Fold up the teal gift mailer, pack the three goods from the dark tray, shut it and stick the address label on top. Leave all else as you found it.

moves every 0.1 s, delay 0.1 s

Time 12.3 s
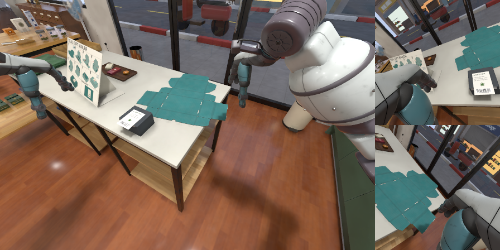C547 R546574362500600500501500600119t521486652i530630654m506630655e631585292 L393575348500600499499499400119t521513652i530370654m506370654e337578240 E500547

B505473520
B504475519
B504476518
B504477517
B504479516
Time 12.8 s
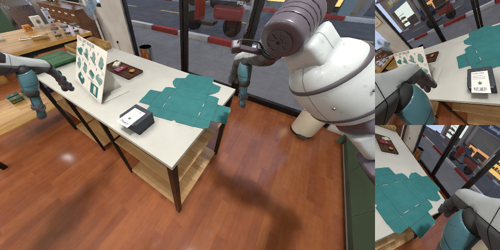C547 R546575362500600500501500600119t521486652i530630654m506630655e631585292 L393575348500600499499499400119t521513652i530370654m506370654e337578240 E500547

B504481515
B503482513
B503484512
B502486511
B502487510
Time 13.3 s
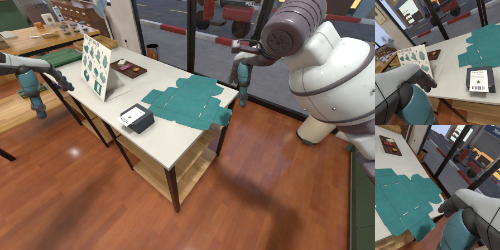C547 R546575362500600500501500600119t521486652i530630654m506630655e631584292 L393575348500600499499499400119t521513652i530370654m506370654e337578240 E500547

B502489508
B502491507
B501493506
B501494504
B501496503
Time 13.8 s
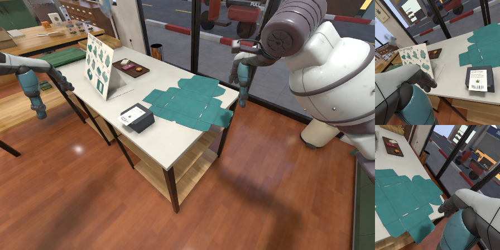C547 R546575362500600500501500600119t521486652i530630654m506630655e630584292 L393575348500600499499499400119t521513652i530370654m506370654e337578240 E500547

hold
B500499501
B500498501
B500496502
B500495503
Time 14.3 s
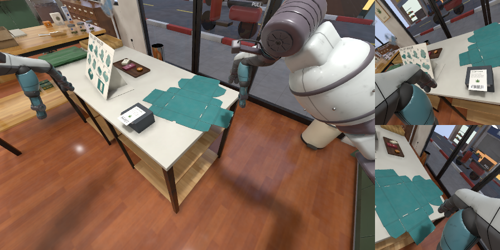C547 R546575362500600500501500600119t521486652i530630654m506630655e631585292 L393575348500600499499499400119t521513652i530370654m506370654e338577240 E500547

B501493504
B501491505
B501489506
B501488507
B501486509
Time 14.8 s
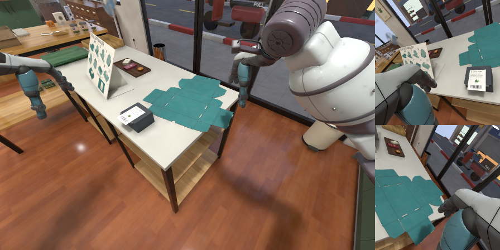C547 R546575362500600500501500600119t521486652i530630654m506630655e631584292 L393575348500600499499499400119t521513652i530370654m506370654e338578240 E500547

B501485510
B502483510
B502481511
B502479512
B502478513
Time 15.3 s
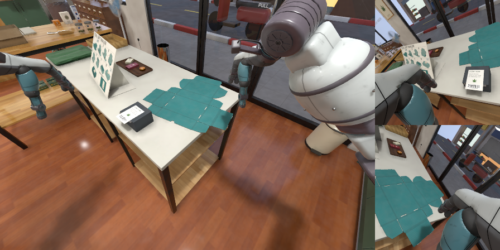C547 R546574362500600501501499600119t521486652i530630654m506630655e631585292 L393575348500600499499499400119t521513652i530370654m506370654e338578240 E500547

B502477514
B502475515
B503473516
B503472517
B503471518
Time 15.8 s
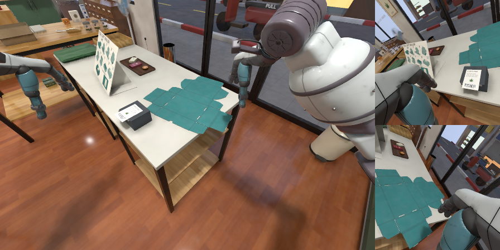C547 R546574362500600501501499600119t521486652i530630654m506630655e631585292 L393575348500600499499499400119t521513652i530370654m506370654e338578240 E500547

B503469519
B503468519
B503467520
B504466520
B504465521
